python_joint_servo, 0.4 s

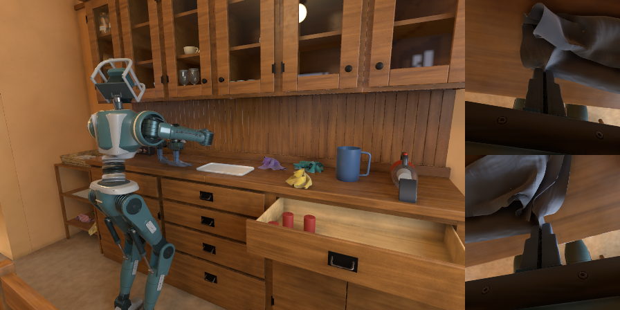R joints 74 24 -80 113 -102 98 86, 370 -42 246, 0 1 -100, 0 -100 -1, 2. L joints 84 41 -90 119 84 -89 -101, 375 127 245, 0 0 -100, 0 -100 0, 2. Torso joints 439. Base. Camera -770 -1289 599, 80 56 -20, 57 -82 -3
right.servo_j([1.294, 0.423, -1.393, 1.965, -1.781, 1.714, 1.500])
right.gripper.move(0.002)
left.servo_j([1.458, 0.714, -1.566, 2.082, 1.464, -1.551, -1.768])
left.gripper.move(0.002)
torso.move(0.439)
base.move(0.000, 0.000, 0.000)

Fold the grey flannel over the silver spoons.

right.servo_j([1.331, 0.409, -1.366, 1.889, -1.747, 1.733, 1.440])
right.gripper.move(0.003)
left.servo_j([1.488, 0.695, -1.538, 2.011, 1.506, -1.579, -1.821])
left.gripper.move(0.003)
